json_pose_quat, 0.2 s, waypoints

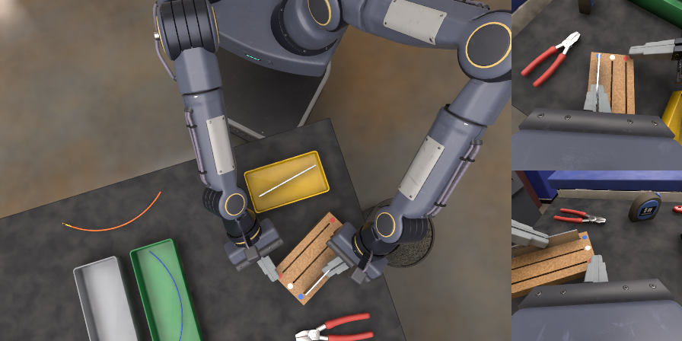R 615 342 45, 42 70 -58, 86 -51 0, 0. L 547 445 56, 58 -18 -79, -29 -96 0, 2. Camera 530 265 938, -11 -7 -99, -47 88 -1
{"right": {"position": [0.615, 0.342, 0.045], "rotation": [0.227, -0.770, -0.442, -0.400], "gripper": 0.000}, "left": {"position": [0.547, 0.445, 0.056], "rotation": [0.047, 0.937, -0.138, 0.318], "gripper": 0.002}}

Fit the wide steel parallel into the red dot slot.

{"right": {"position": [0.613, 0.340, 0.037], "rotation": [0.227, -0.773, -0.442, -0.395]}, "left": {"position": [0.547, 0.445, 0.070], "rotation": [0.048, 0.937, -0.140, 0.316], "gripper": 0.000}}
